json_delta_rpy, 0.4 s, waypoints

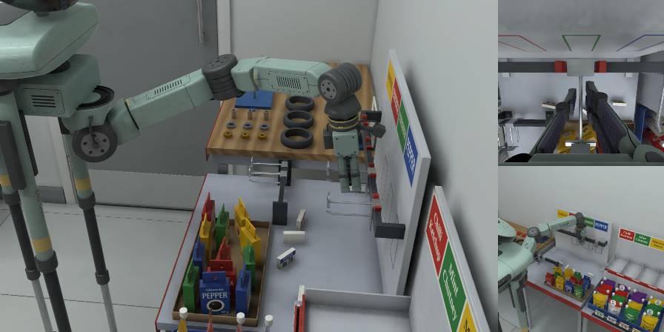R 867 -90 240, 18 1 -98, 0 -100 -1, 16. Base. Camera 767 -1146 918, -11 85 -52, 99 12 0

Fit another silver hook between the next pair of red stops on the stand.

{"arm": {"position": {"x": 0.0, "y": 0.0, "z": 0.1}, "rotation": {"roll": -0.5, "pitch": 0.3, "yaw": -0.1}, "grip": 0.40}, "base": {"forward": 0.1, "left": 0.0, "turn_left": 0.0}}
